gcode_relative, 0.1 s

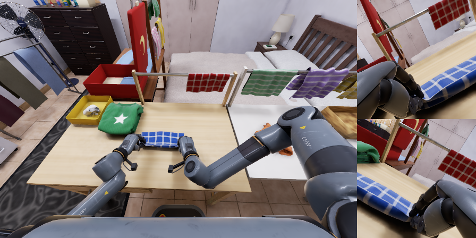R 435 -9 814, 38 21 -90, 92 -1 39, 0, tips 16 43 122, 24 55 125, 6 56 124, -12 45 119. L 445 191 817, 37 -25 -89, -92 6 -40, 0, tips 16 -43 122, 24 -55 124, 6 -55 124, -12 -45 119. Base. Head 0 50. Camera 127 0 1401, 64 0 -77, 0 -100 0

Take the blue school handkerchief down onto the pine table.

T1 G91 G1 X-3.9 Y0.4 Z-2.8 A-0.1 B-0.4 C0.0 S0.0
T2 G91 G1 X-3.8 Y0.3 Z-2.4 A-0.2 B-0.4 C0.0 S0.0
